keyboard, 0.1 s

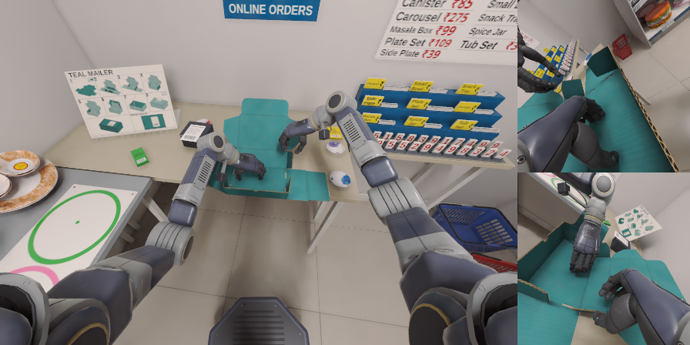R 126 501 536, -2 100 4, -95 -3 31, 29, tips 15 26 124, 21 69 126, 4 69 125, -13 68 121, -28 70 109. L -37 603 478, 0 99 16, -100 1 -8, 67, tips 14 -6 124, 19 -88 125, 4 -87 125, -13 -89 121, -28 -91 109. Base. Head 0 50. Camera 1470, 0 77 64, 100 0 0

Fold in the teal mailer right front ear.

R> f8 w1 x9 little 1 1 0 L> x1
